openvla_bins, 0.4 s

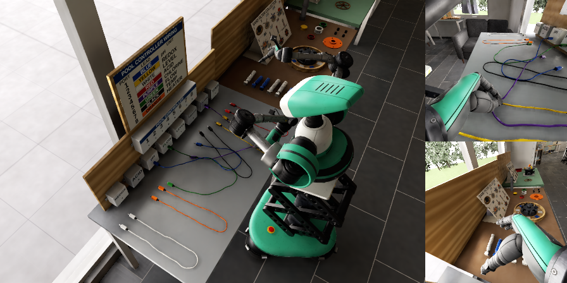R 291 -475 1739, -60 14 79, 52 -68 52, 96, tips 15 -12 123, 21 106 124, 4 106 125, -13 107 122, -28 104 102. L 233 25 1657, -59 35 73, 29 -75 59, 0, tips 17 -41 125, 19 -52 126, 7 -45 63, -10 -43 56, -22 -42 51. Base. Camera 1353, 0 -61 -79

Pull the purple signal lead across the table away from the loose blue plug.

128 128 128 128 128 128 255 128 128 128 128 128 128 128 128 128 128 128 128 128 128 128 128 128 128 128 128 128 0 128 138 131 126 118 132 128 129 132 128 129 130 128 129 131 128 128 128
